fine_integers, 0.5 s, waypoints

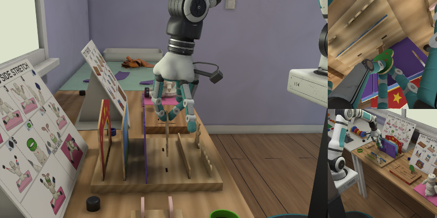R 636 141 158, 14 -2 -99, 98 -15 14, 3, tips 0 -3 145, 112 -36 129, 7 11 147, -6 11 146, -112 -36 129. Base. Camera 811 851 399, -21 -93 -30, -98 22 2
63625,14106,15793,22974,19774,1410,335,0,-273,14479,11186,-3621,12926,670,1149,14674,-622,1141,14650,-11186,-3623,12926,0,0,0

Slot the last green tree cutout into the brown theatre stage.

60829,-4537,18863,22933,19767,1547,0,0,1650,13066,11214,-3625,12902,-35,-175,13851,77,-257,13764,-11214,-3625,12902,-4,11,2
